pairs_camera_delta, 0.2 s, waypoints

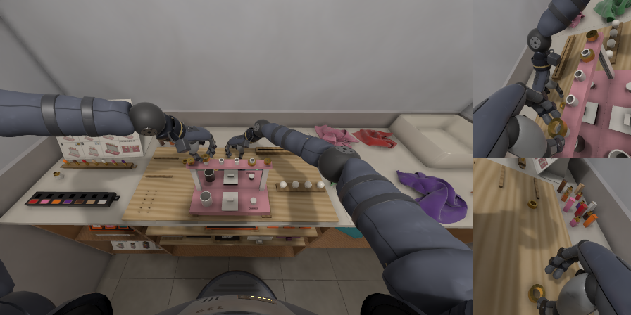R -12 -5 784, -9 74 66, -86 -39 32, 35, tips 15 22 124, 24 72 125, 6 72 125, -10 40 66, -21 39 59. L -108 -5 536, 2 66 75, -71 54 -45, 22, tips 14 -29 124, 24 -67 125, 7 -66 125, -10 -43 56, -22 -41 51. Base. Head 0 48. Camera 1456, 0 -67 -74

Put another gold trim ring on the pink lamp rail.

R: position x=+0 y=+0 z=+0 grip=+1 thumb thumb_x=+0 thumb_y=+0 thumb_z=+0 middle middle_x=+0 middle_y=+0 middle_z=+0 ring ring_x=+0 ring_y=+0 ring_z=+0 little little_x=+0 little_y=+0 little_z=+0 | L: position x=+0 y=+3 z=+3 grip=-15 thumb thumb_x=+1 thumb_y=-8 thumb_z=-2 index index_x=+0 index_y=+5 index_z=-1 middle middle_x=+0 middle_y=+3 middle_z=-1 ring ring_x=+0 ring_y=+0 ring_z=+0 little little_x=+0 little_y=+0 little_z=+0 | base forward=+0 left=+0 turn_left=+0.0
